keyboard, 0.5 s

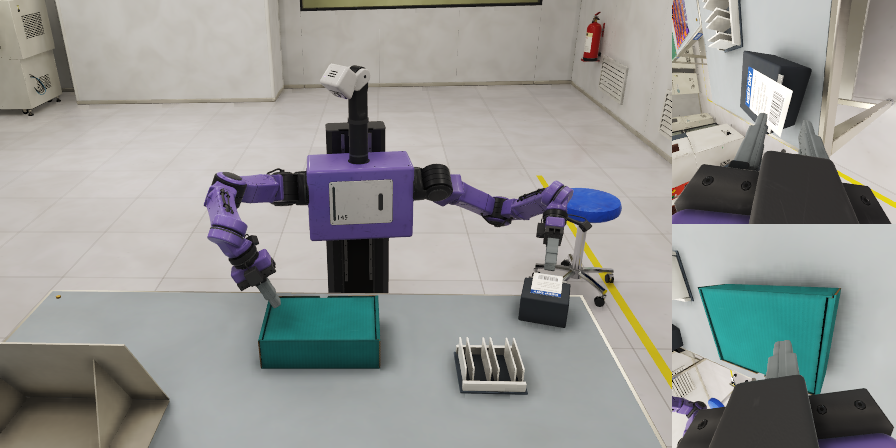R -171 786 1258, 45 89 -1, -88 45 -13, 0. L 574 845 1510, -24 67 -70, 21 74 64, 42. Base. Camera 1744, -1 42 91, 100 3 0

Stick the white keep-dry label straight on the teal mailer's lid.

L> a3 f2 s7
